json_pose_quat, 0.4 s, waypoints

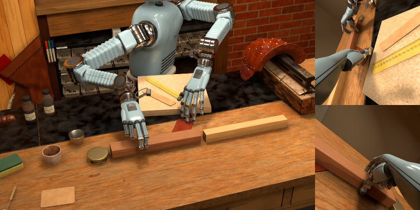R 332 -651 959, 15 -16 -98, 66 -72 21, 51, tips 16 55 128, 26 123 128, 7 123 127, -10 63 58, -22 62 51. L 409 -316 962, 17 27 -95, 10 95 29, 40, tips 70 -127 75, 34 -178 117, 6 -189 125, -22 -179 119, -50 -152 102. Camera 1021 -1710 1927, -42 73 -54, 87 48 -3
{"right": {"position": [0.332, -0.651, 0.959], "rotation": [0.100, 0.926, 0.362, 0.040], "gripper": 0.051, "thumb": [0.016, 0.055, 0.128], "index": [0.026, 0.123, 0.128], "middle": [0.007, 0.123, 0.127], "ring": [-0.010, 0.063, 0.058], "little": [-0.022, 0.062, 0.051]}, "left": {"position": [0.409, -0.316, 0.962], "rotation": [0.076, 0.063, 0.985, 0.144], "gripper": 0.040, "thumb": [0.070, -0.127, 0.075], "index": [0.034, -0.178, 0.117], "middle": [0.006, -0.189, 0.125], "ring": [-0.022, -0.179, 0.119], "little": [-0.050, -0.152, 0.102]}}

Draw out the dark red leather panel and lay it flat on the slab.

{"right": {"position": [0.333, -0.651, 0.959], "rotation": [0.099, 0.926, 0.362, 0.040], "gripper": 0.037, "thumb": [0.016, 0.060, 0.128], "index": [0.025, 0.118, 0.128], "middle": [0.007, 0.119, 0.127], "ring": [-0.010, 0.064, 0.058], "little": [-0.021, 0.062, 0.051]}, "left": {"position": [0.455, -0.298, 0.966], "rotation": [0.137, 0.125, 0.963, 0.197], "gripper": 0.037, "thumb": [0.071, -0.127, 0.075], "middle": [0.004, -0.183, 0.129], "ring": [-0.023, -0.179, 0.119], "little": [-0.049, -0.152, 0.103]}}
